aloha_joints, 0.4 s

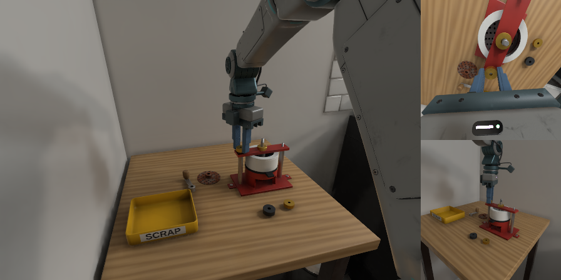R joints 8 33 6 84 -3 63 64, 626 -39 134, 0 0 -100, -91 -42 0, 25. Torso joints 453. Camera 93 159 407, 90 -18 -41, -22 -98 -4
[0.135, 0.576, 0.098, 1.467, -0.060, 1.104, 1.111, 0.23, 0.453]

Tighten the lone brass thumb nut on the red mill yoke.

[0.000, 0.571, -0.097, 1.472, 0.051, 1.100, 1.987, 0.16, 0.453]
